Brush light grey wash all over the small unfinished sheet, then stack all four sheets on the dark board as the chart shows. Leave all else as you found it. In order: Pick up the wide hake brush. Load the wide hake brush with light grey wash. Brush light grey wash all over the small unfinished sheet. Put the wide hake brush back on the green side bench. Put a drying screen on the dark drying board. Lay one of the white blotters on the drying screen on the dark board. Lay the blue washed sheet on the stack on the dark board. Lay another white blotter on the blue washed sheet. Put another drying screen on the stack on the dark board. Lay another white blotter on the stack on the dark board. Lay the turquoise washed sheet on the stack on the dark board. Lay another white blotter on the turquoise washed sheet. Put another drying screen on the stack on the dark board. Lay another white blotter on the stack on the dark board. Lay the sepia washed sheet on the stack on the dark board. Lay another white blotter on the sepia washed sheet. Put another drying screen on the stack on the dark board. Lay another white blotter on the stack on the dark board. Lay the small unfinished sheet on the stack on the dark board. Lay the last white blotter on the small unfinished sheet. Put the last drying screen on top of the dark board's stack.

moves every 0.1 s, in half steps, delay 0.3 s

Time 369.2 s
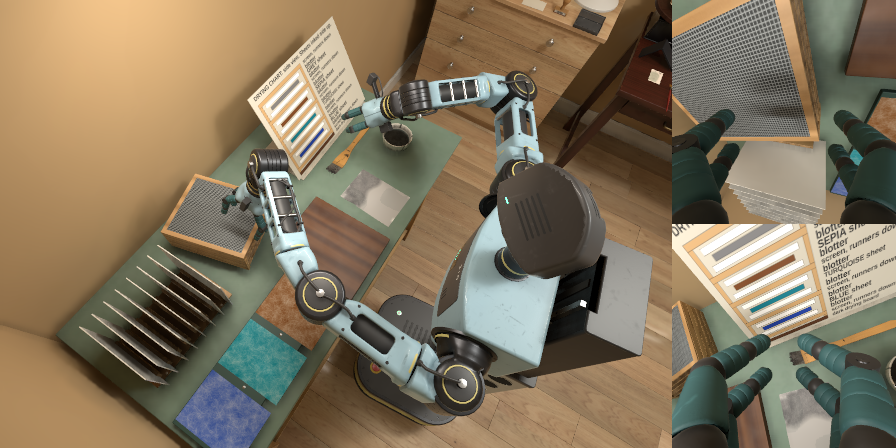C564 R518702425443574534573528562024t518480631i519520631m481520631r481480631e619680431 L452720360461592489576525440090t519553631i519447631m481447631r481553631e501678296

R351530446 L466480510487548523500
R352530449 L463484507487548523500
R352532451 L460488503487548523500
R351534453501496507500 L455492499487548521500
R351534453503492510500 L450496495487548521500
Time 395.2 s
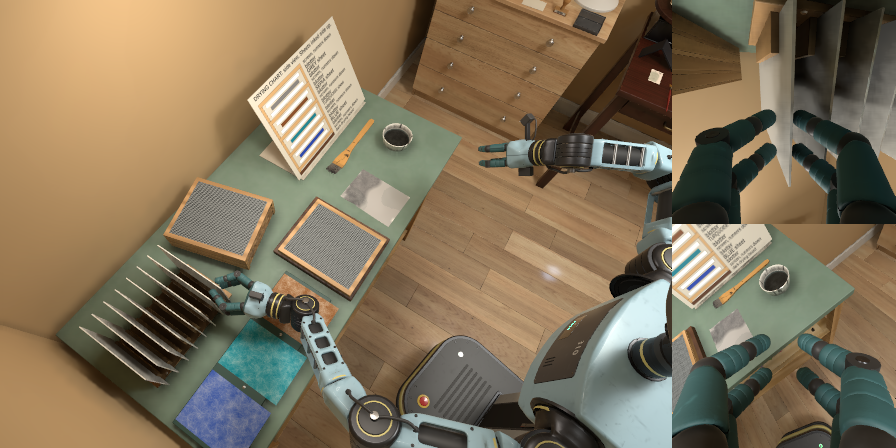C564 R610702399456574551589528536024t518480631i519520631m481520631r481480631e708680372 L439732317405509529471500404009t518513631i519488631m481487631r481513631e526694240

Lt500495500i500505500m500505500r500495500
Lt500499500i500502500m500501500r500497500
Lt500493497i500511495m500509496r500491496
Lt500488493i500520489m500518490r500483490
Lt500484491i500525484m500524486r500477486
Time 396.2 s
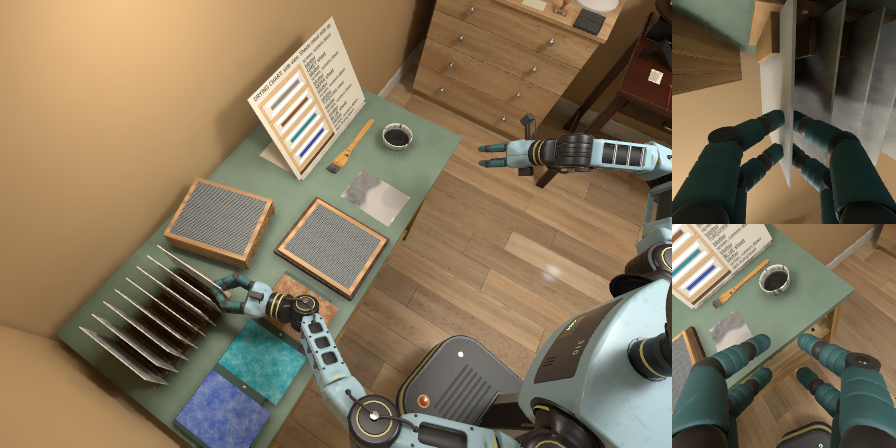C564 R610702400456574551589528536024t518480631i519520631m481520631r481480631e708680372 L439732317405509529471500404000t518507631i519494631m481493630r481507631e526694240

L507486492500510500500
L513472488500520500500
L519458484500528500500
L523450479500530500500
L526444478502530501500
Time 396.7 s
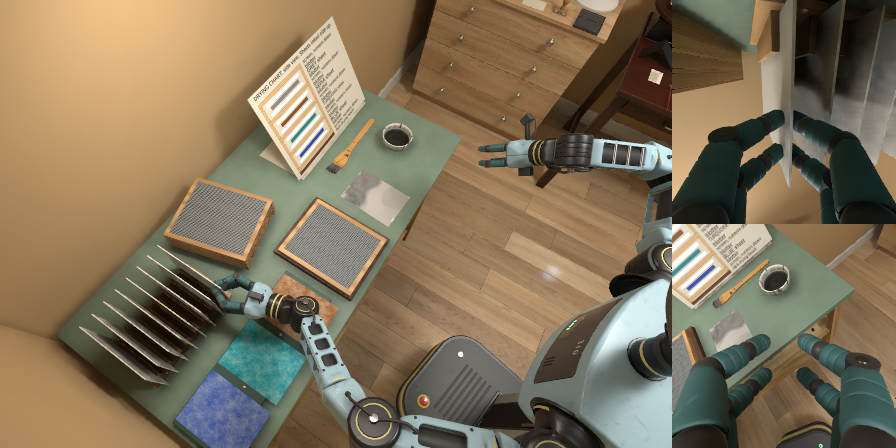C564 R610702400456574551589528536024t518480631i519520631m481520631r481480631e708680372 L440731316406509532467500405000t518507631i519494631m481493630r481507631e525693237

L528444479502528501500
L523456486
hold
L508488497499506502500
hold
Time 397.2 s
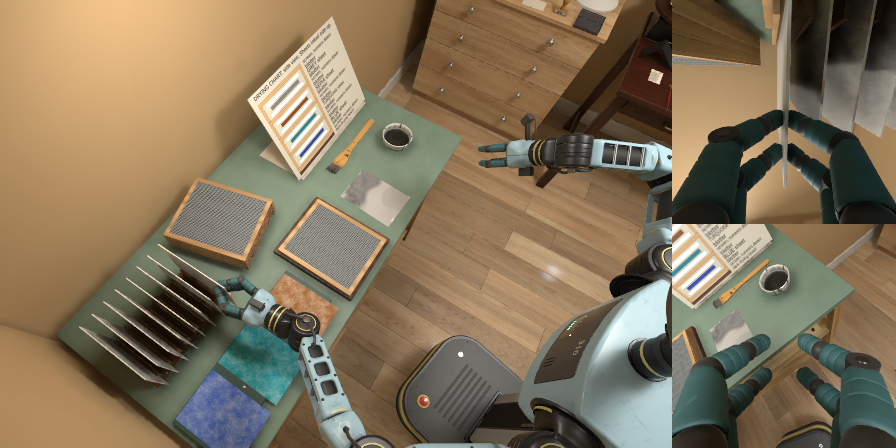C564 R610702399456574551589528536024t518480631i519520631m481520631r481480631e708680372 L444722313413509549451500413000t518506630i519494631m481493630r481506630e524687223

hold
hold
hold
hold
L503498499
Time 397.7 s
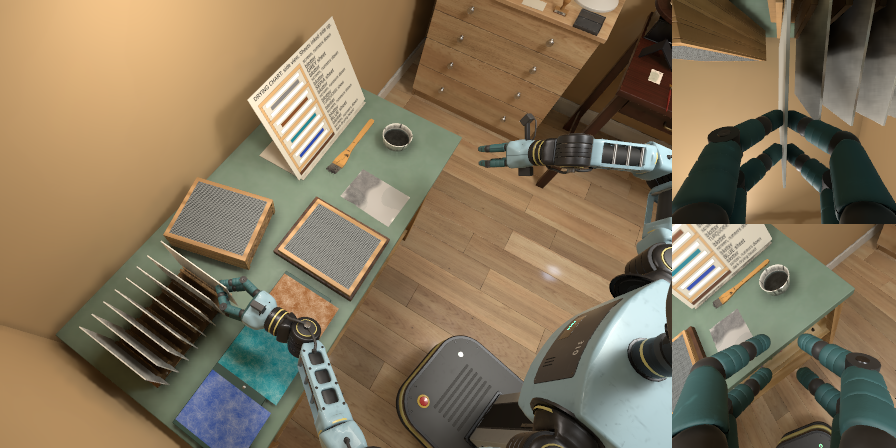C564 R610702399456574551589528536024t518480631i519520631m481520631r481480631e708680372 L445720313414509551449500414000t518506630i519494631m481493630r481506630e524687221

hold
hold
L513472501513498490500e500482496
L523448503525496480500
L536430506536494469500
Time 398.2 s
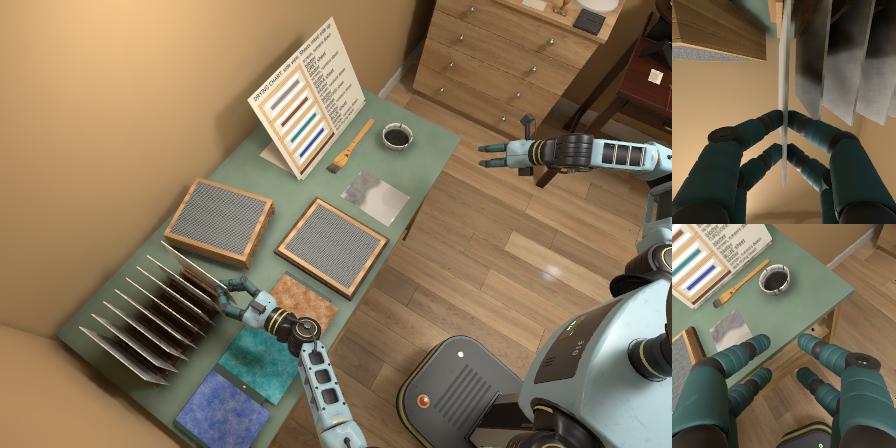C564 R610702399456574551589528536024t518480631i519520631m481520631r481480631e708680372 L445720313414509551449500414000t518506630i519494631m481493630r481506630e524687221

L546430510538492466500
L554438515540492464500
L562450518540492464500
L571462522540492464500
L579472523540492464500
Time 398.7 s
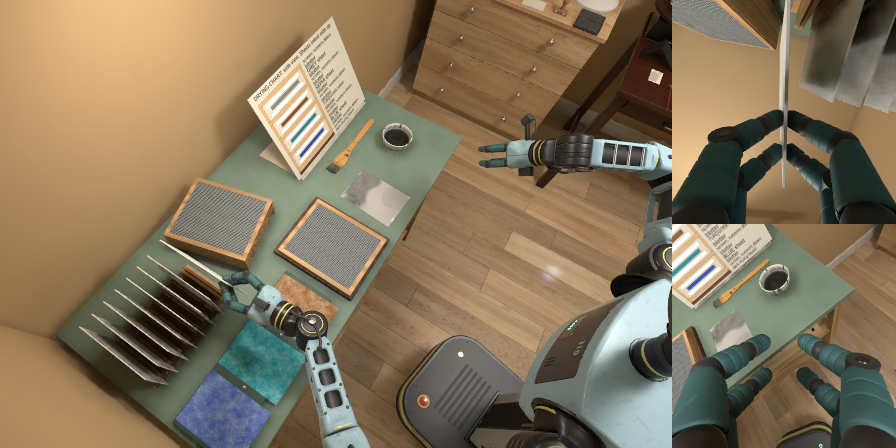C564 R610702399456574551589528536024t518480631i519520631m481520631r481480631e709680372 L451710314414514550454525415000t518506630i519494631m481493630r481506630e525682217

L586482526540492464500
L592490529540492464500
L598502531540492464500e496502516
L601510532540492464500e497504525
L607518534540492464500e496508531
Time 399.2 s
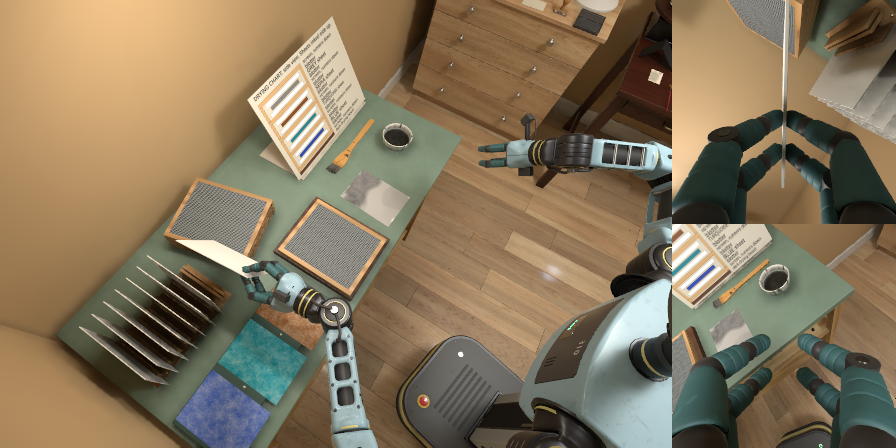C564 R610702399456574551589528536024t518480631i519520631m481520631r481480631e709680372 L466705319416521550469556423000t518506630i519494631m481493630r481506630e525682217

L609524535540492464500e496512531
L612532537540492464500
L614538539541492463500t500487493r500480488
L614546539541492463500
L613550541541492463500
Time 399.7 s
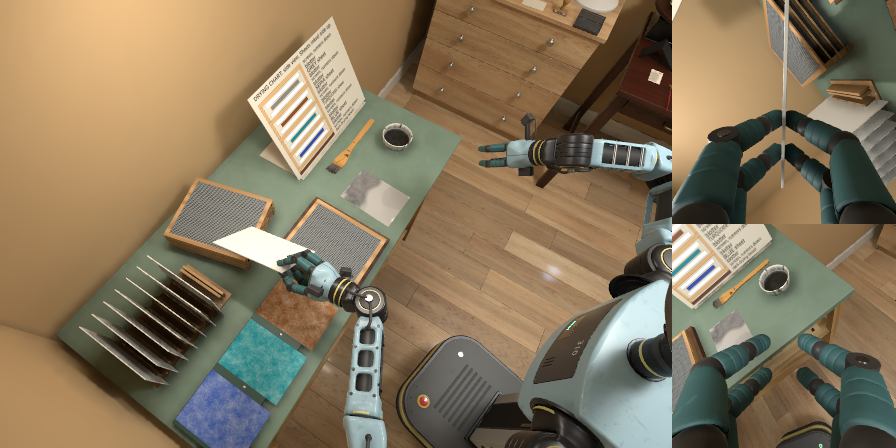C564 R610702400456574551589528536024t518480631i519520631m481520631r481480631e708681372 L486709326419527552489579440000t518506630i519494631m481493630r481506630e524683221

L613556541540492464500
L613558541540492464500e509546564
L611562540540492464500t500487494i500524485m500522487e513552564
L605560538539492466500e515548560
L578546527529496475500e514540545
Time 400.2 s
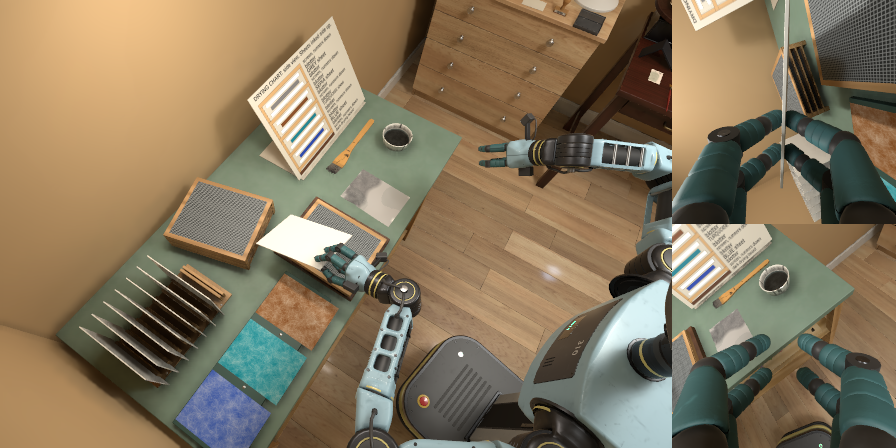C564 R610702400456574551589528536024t518480631i519520631m481520631r481480631e708681372 L507718334423532555512592463000t518506630i519494631m481493630r481506630e525691231

Le509524525
L519510506
L506502500503500497500
hold
hold
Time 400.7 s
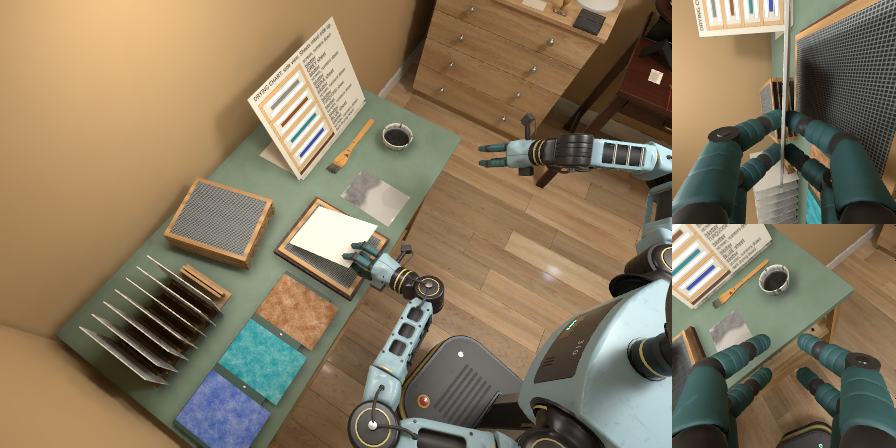C564 R610702400456574551589528536024t518480631i519520631m481520631r481480631e708681372 L521727339426534559528594481000t518506630i519494631m481493630r481506630e527698239

L501516498
L501534498
L501550496497500497500
L504556495493500491500
L507556494484500481500
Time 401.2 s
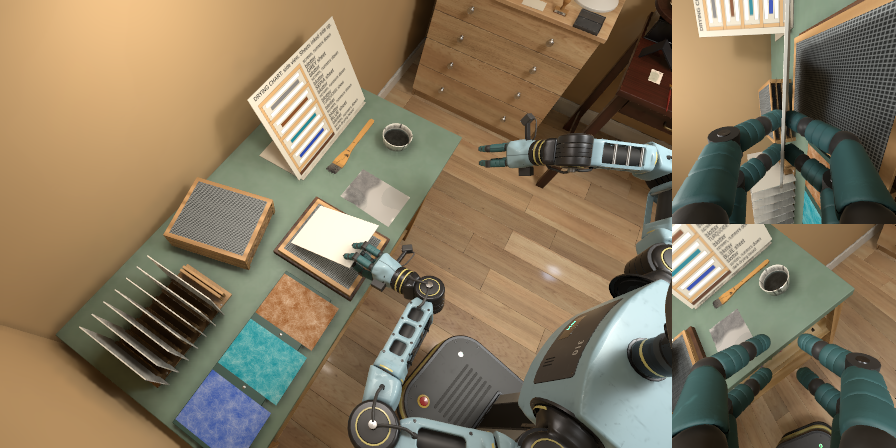C564 R610702400456574551589528536024t518480631i519520631m481520631r481480631e708681372 L521729339427534559529594481000t518506630i519494631m481493630r481506630e527699240

L507556492476502473500
L507554492470502466500e499490508
L507550492469502466500e499490508
L507536494474502472500
Li500523486m500520489r500478487
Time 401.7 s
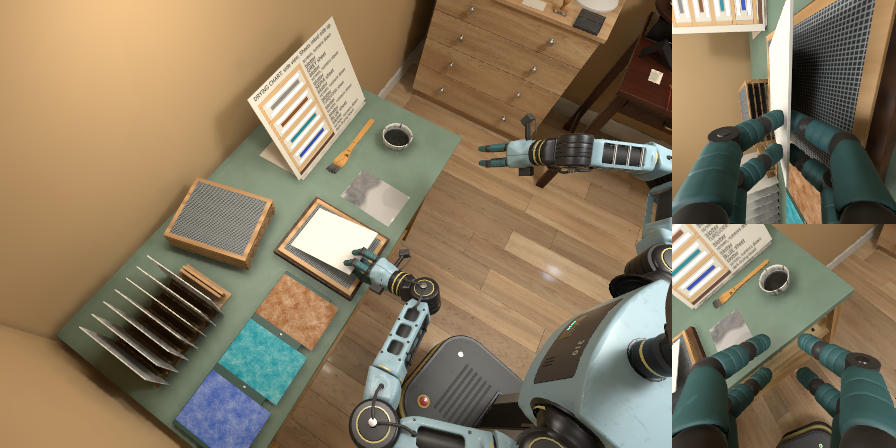C564 R610702400456574551589528536024t518480631i519520631m481520631r481480631e708681372 L522740339432548555539588472000t518507631i519494631m481494630r481507630e528701240

hold
hold
hold
hold
L497498501494500493500t500488495i500517491m500514493r500482491
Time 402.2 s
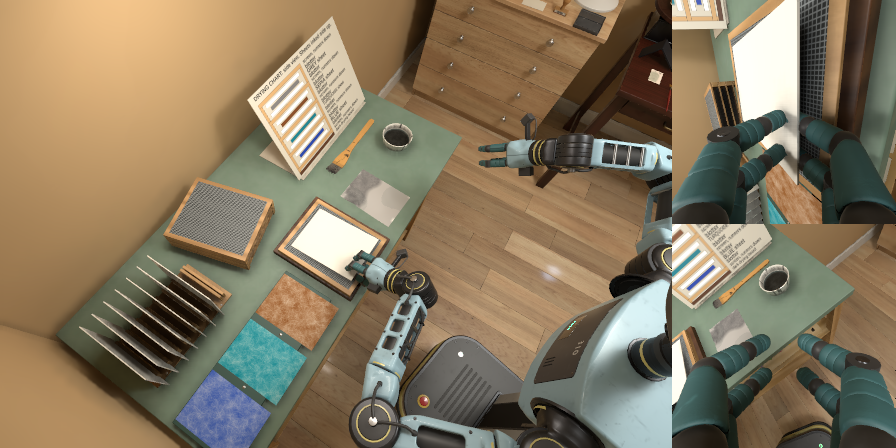C564 R610702400456574551589528536024t518480631i519520631m481520631r481480631e708681372 L523744338438561550548580463000t518508631i519494630m481495629r481509631e528700241

L494496504489500489500t500496498i500506497m500505498r500493497
L491492505486500486500t500501500i500499500m500499500r500501500
L491492507485500483500t500503500i500497500m500497500r500503500
L489490506485500483500t500504499i500495500m500495500r500504499
L491490505487500484500t500512499i500485501m500485501r500510499
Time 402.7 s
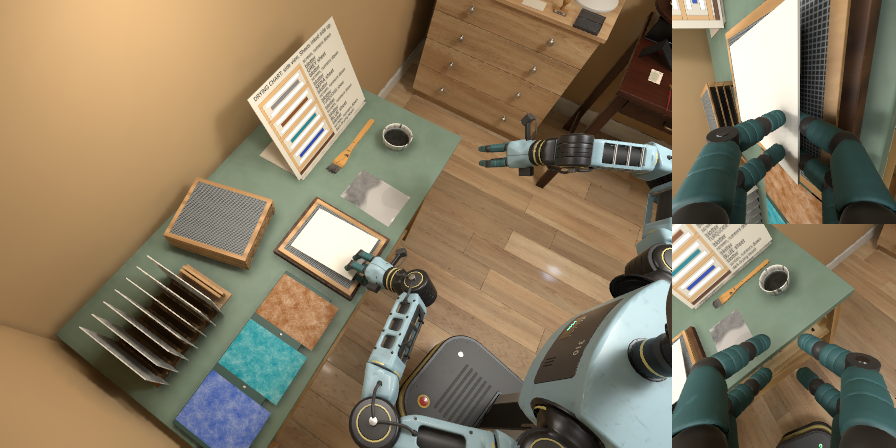C564 R610702400456574551589528536024t518480631i519520631m481520631r481480631e708681372 L523744339440564548551577461001t518510632i519493630m481494630r481511632e528699241

L499490497488500487500t500512499i500484501m500485501r500511499
L510492491491500490500t500507500i500490501m500491501r500507500
L520496482492500493500t500501500i500497500r500502500
L527498476496500494500t500498500
L530494473i500501500r500499500
